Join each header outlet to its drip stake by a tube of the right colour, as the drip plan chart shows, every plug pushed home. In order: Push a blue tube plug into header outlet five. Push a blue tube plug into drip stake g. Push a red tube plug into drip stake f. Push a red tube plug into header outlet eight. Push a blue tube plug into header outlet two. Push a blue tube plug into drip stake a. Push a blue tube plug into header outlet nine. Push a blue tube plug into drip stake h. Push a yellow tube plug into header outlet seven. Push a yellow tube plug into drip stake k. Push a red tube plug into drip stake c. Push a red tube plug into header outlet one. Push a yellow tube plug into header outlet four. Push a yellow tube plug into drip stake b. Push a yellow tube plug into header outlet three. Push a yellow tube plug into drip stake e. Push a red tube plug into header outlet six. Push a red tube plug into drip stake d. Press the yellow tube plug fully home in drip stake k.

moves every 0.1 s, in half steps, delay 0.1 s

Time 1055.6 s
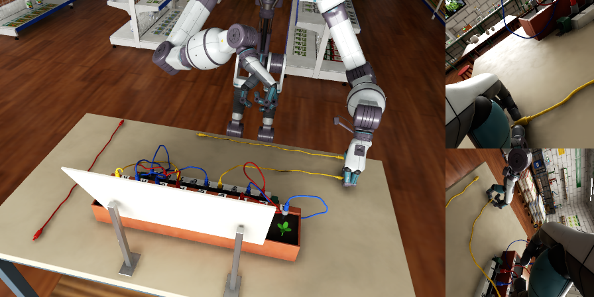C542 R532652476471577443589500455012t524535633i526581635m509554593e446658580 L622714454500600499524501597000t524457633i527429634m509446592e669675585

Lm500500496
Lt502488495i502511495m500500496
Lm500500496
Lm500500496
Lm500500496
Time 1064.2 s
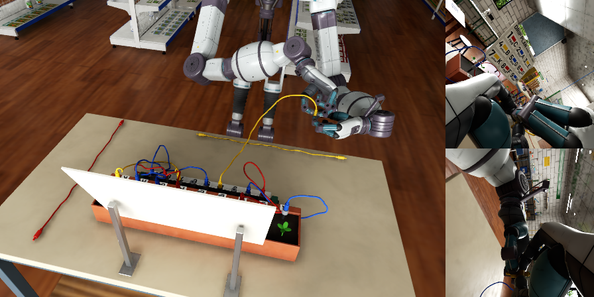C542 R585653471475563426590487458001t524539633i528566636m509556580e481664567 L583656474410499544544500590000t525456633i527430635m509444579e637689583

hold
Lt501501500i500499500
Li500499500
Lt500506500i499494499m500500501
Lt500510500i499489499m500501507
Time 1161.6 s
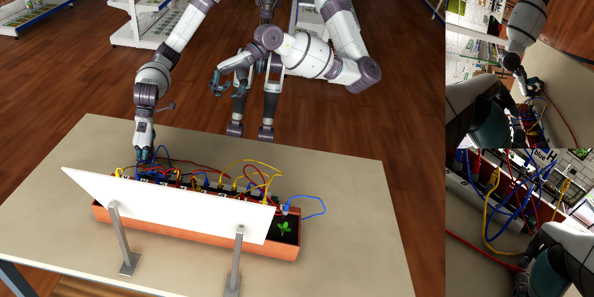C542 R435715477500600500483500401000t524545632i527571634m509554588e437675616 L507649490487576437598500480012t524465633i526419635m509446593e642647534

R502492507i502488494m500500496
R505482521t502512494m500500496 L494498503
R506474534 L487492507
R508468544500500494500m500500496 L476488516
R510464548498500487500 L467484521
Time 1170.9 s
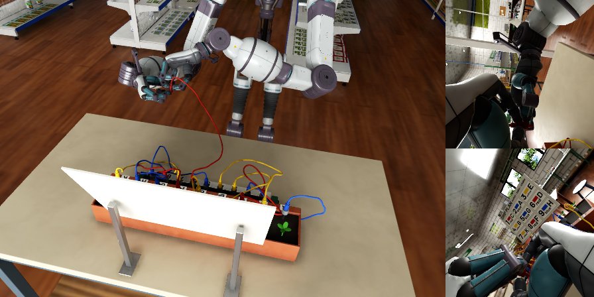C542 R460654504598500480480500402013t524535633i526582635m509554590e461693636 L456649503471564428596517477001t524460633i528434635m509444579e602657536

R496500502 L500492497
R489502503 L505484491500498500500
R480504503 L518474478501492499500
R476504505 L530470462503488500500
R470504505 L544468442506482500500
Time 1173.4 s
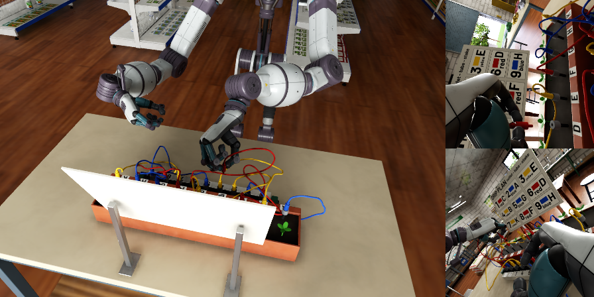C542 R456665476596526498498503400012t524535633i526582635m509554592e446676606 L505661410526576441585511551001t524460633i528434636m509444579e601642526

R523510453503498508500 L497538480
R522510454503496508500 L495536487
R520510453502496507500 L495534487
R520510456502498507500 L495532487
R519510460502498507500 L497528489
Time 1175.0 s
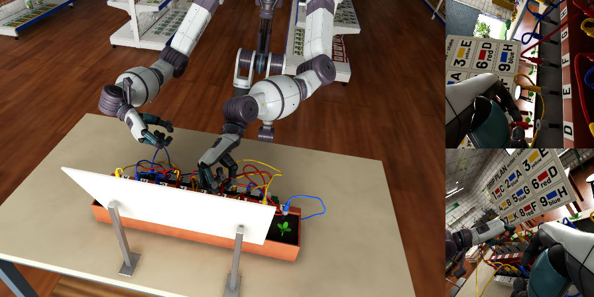C542 R464669458594535504502505400012t524535633i526582635m509554592e449667587 L504675403526576441585512552001t524460633i528434636m509444579e594642527

L494508500504500496500
L496508499504500496500
L499510499
L500508500
L501508501
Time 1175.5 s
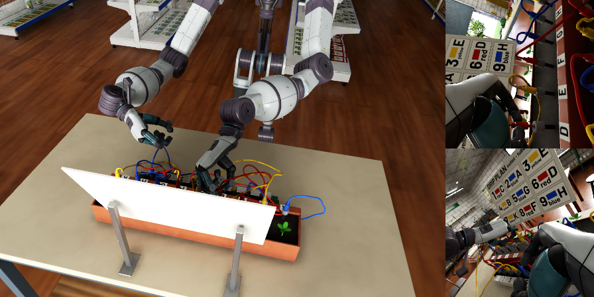C542 R464669458594535504502505400012t524535633i526582635m509554592e449667587 L503677403528577443585507552001t524460633i528434636m509444579e592640526

L500508500
L500508500
L500508500
hold
hold
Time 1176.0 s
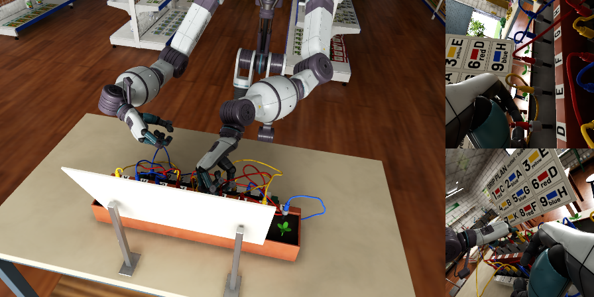C542 R464669458594535504502505400012t524535633i526582635m509554592e449667587 L503678403528577443585508552001t523460632i528434635m509444579e591641527

hold
L500506500494500500500
L500506503484500502500
L502508504484500502500e521524509
L501510501490500502500e513512504
L501512499
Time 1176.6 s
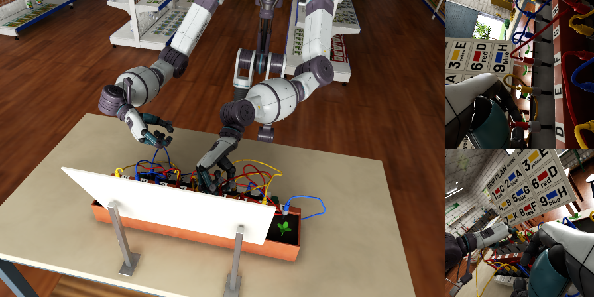C542 R464669458594535504502505400012t524535633i526582635m509554592e449667587 L503679404527573437585512551001t523460632i528434635m509444579e594644528

L500516497
L501520496
L501522496
L501524496
L501524496
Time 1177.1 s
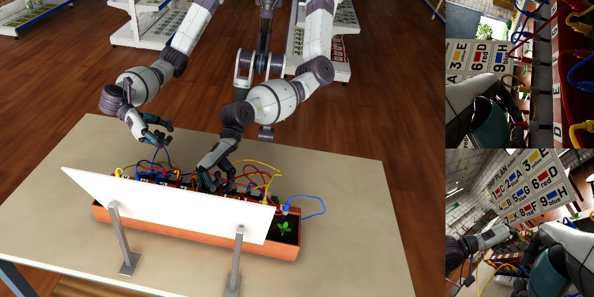C542 R464669459594535504502505400012t524535633i526582635m509554592e449667587 L503680404527572436585513551001t522460632i528434635m509444579e594645528

hold
L503516497
L503510497
L501506499
L501502499
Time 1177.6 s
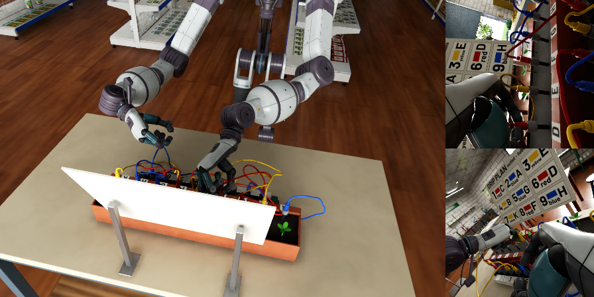C542 R464669458594535504502506400012t524535633i526582635m509554592e449667587 L503681404527572436585513551001t522460632i528434635m509444579e594645529

L501498499
L500498500
hold
hold
hold
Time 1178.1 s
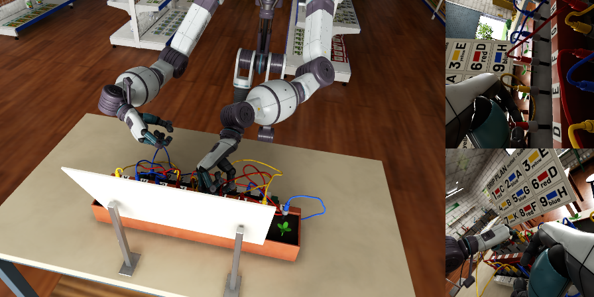C542 R464669458594535504502505400012t524535633i526582635m509554592e449667587 L503680404527572436585513551001t523460633i528434635m509444579e595645528

R499496507500500506500t500499500i500501500 Lt503484493i503515491m500500499
R498490514500500508500 Lt503487495i502511493m500500501
R495480523498498514500 L500500500t502496499i500498498m500501506
R492472531498496520500t500499500 Lt501504502i498486500m500502510
R491464536498498523500 L500496503t501507502i498484500m500501507
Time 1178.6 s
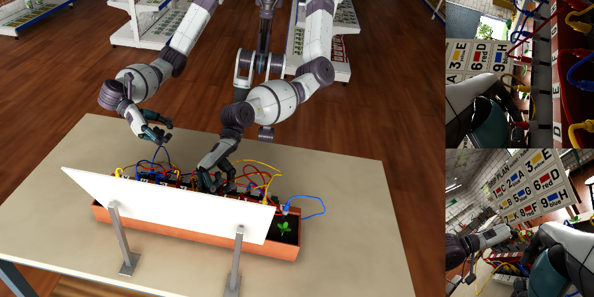C542 R463666461591541504502505400013t524534633i526583635m509554592e447667590 L503680404527572436585513551001t523460633i528433635m509445581e595645528

R490466540499498524500 L496494507t501507502i498485500m500500505
R488470538498496526500 L495490511t500504499i499494500m500499508
R487470534496496524500 L493480519t500501499
R484478532496496524500 L494472527t500499499m500500503
R481486529498496526500 L492468534i500501500
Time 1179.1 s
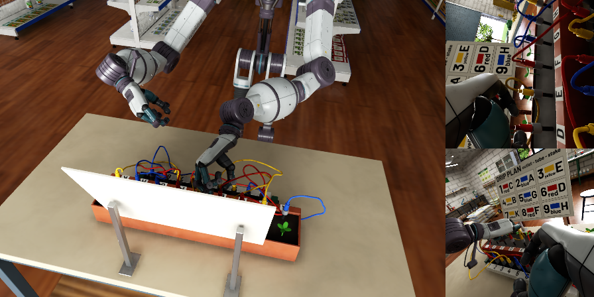C542 R460658470579561504503502400014t524534633i526583635m509554592e438665598 L502677406527572436585513551016t524467634i526416635m509446594e596645529

R479490527499496524500 L495464543
R481490526499496524500 L498460554
R482490527498498526500 L503460566
R481490526496498527500 L508458576503498500500
R482492527498496526500 L522460582504496501500e541518509
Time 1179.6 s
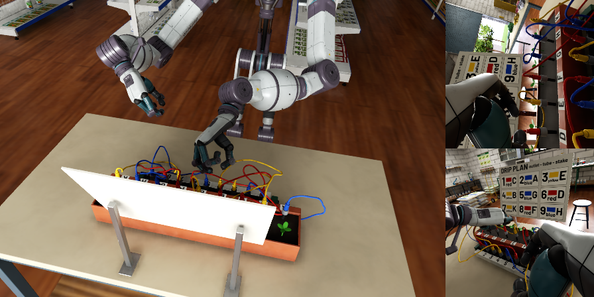C542 R454655478563578505506501400014t524534633i526583635m509554592e429662603 L501666419527572436585514551014t524466633i526417635m509446593e602649530

R481492526498496526500 L533464584509494503500
R481492526498496526500 L549470585513490507500
R481490526496498524500 L556470584514488508500
R482490527496498524500 L563472582517486508500
R482492527498496526500 L567474578519486507500
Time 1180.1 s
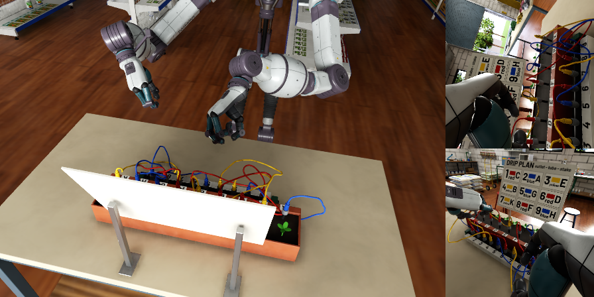C542 R448654485543590503508500400014t524534633i526583635m509554592e422658609 L511657442526578443581514556014t524466633i526417635m509446593e615656535

R481492526498496526500 L577478565517484508500
R481494526498498526500 L589484552519482509500e557510518
R482494527498498526500 L597490540521482509500
R484492526498496526500 L604490533521484509500
R482494527498496526500 L607494530523484511500
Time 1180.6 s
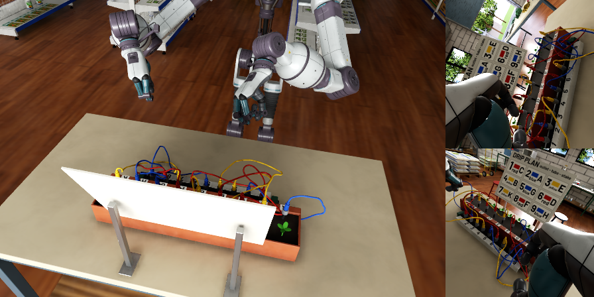C542 R442652492520598501510499401014t524534633i526583635m509554592e415653616 L533651459525588459572512569014t524466633i526417635m509446593e629660541

R482494527498498526500 L608494528522482512500
R481494526498498526500 L607494530520482511500
R482494527499498524500 L607494530521482509500
R484494526499498524500 L603492529521484509500
R484496523498498523500 L593494525519486509500
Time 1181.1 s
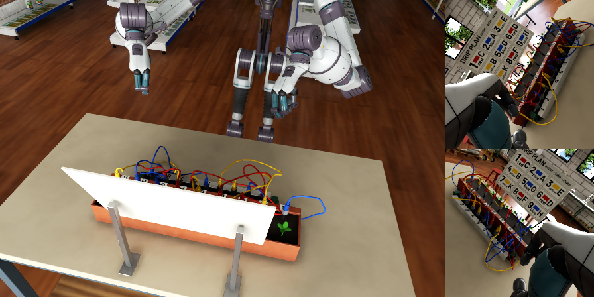C542 R436650499497600499513499401014t524534633i526583635m509554592e409649623 L561650468519596479560506580014t524466633i526417635m509446593e647662549

R488498516499498516500 L570498519514488505500
R492498512500498511500 L547498512510492504500
L521500504
L506500500503498500500
R499500499
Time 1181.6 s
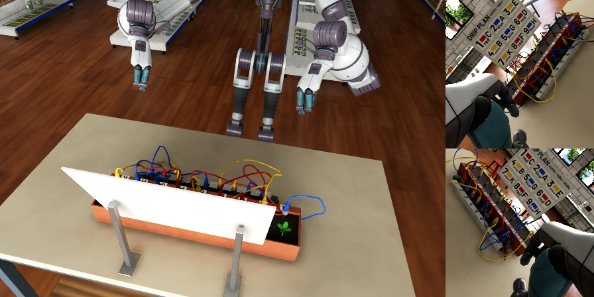C542 R432649503483599497515500401014t524534633i526583635m509554592e406646627 L577649474514598490553501585014t524466633i526417635m509446593e657663555

hold
hold
hold
R501500501
hold
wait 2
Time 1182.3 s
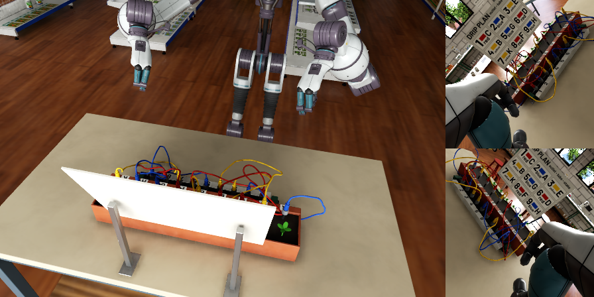C542 R432649503483599497515500401014t524534633i526583635m509554592e406646627 L577649474515598491553500585014t524466633i526417635m509446593e657662555

R500502486497498503500
R501504467496496507500
R501506441495494511500
R502508416492492514500 L501502499
R503510401489490517500
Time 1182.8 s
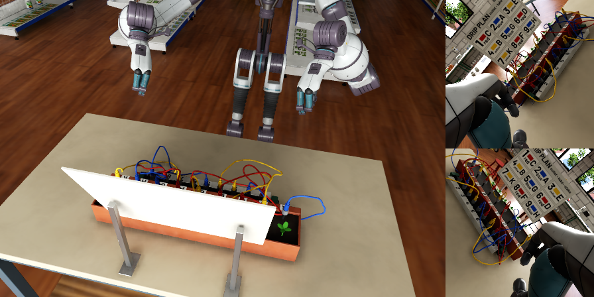C542 R432650494478597494518498402014t524534633i526583635m509554592e408646621 L577649474515598491553500585014t524466633i526417635m509446593e657662555

R502512394489490520500
R500510392488490522500
R502510394485488522500
R502512394485488522500
R502512394486490520500
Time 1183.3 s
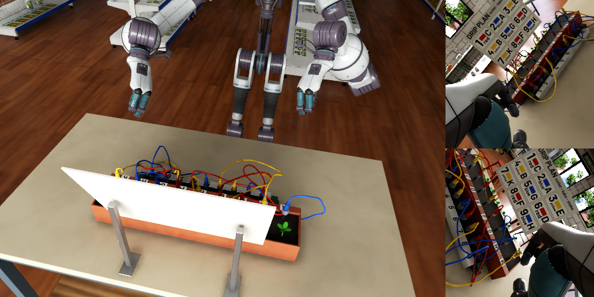C542 R432652465462591482529493404014t524534633i526583635m509554592e417646602 L577649474515598491553500585014t524466633i526417635m509446593e657662555

R500512392486490520500
R500512392485488522500
R499514400486488520500
R498518410488490519500
R494528431490492513500
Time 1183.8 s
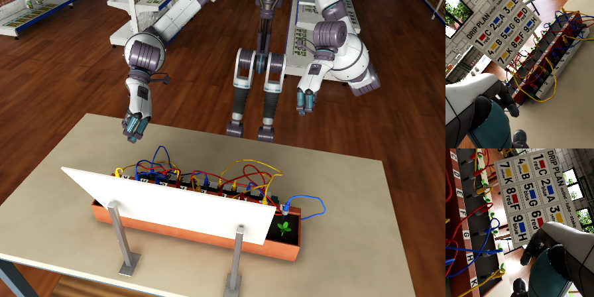C542 R432655437450581469539489409014t524534633i526583635m509554593e427644585 L577649474515598491553500585014t524466633i526417635m509446593e657663555

R492538451492494509500
R487548473
R486554486
R484554493
R487550493
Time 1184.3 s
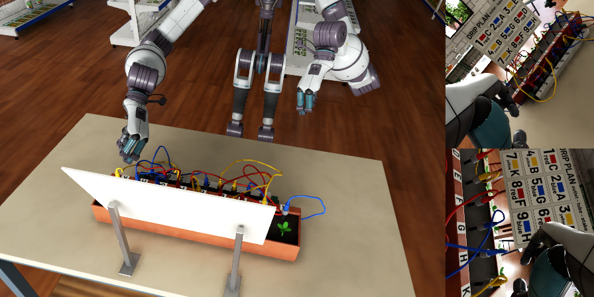C542 R429667427446577464543488410014t524534633i526583635m509554593e433645579 L577649474515598491553500585014t524466633i526417635m509446593e657663555

R491536495
R494522497
R496510499
hold
hold
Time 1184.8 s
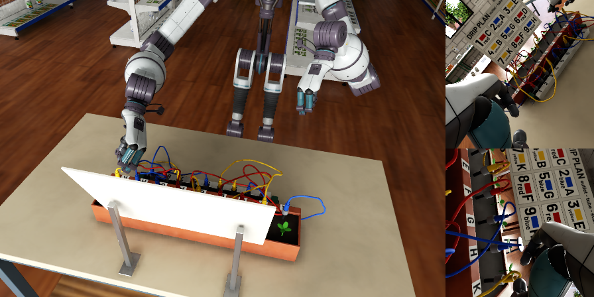C542 R427674426446576464543488411014t524534633i526583635m509554593e435647580 L577649474515598491553500585014t524466633i526417635m509446593e657663555

hold
R499506499501500501500
R496510496
R491516492501500501500
R488520489502500504500
R487524490
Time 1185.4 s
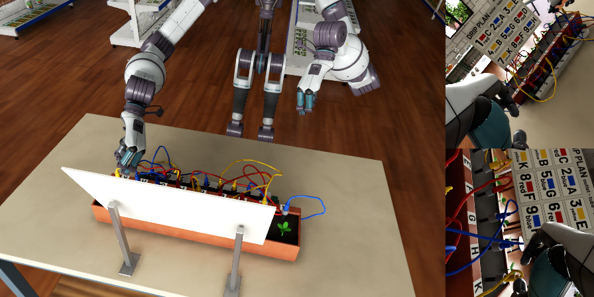C542 R426676425446576464543489410014t524534633i526583635m509554593e435647579 L577649474515598491553500585014t524466633i526417635m509446593e657663555

R488522492502500504500
R490518493
R491512495501500501500
hold
R499502499
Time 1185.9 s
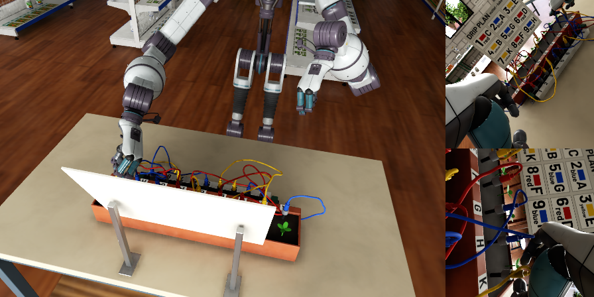C542 R423681423444575466543492410014t524534633i526583635m509554592e437646576 L577649474515598491553500585014t524466633i526417635m509446593e657663555

hold
Rm499500501
Rt500502500i500499500
Rt500505500i500495500m500500501
hold
Ri500495500
Ri501495500
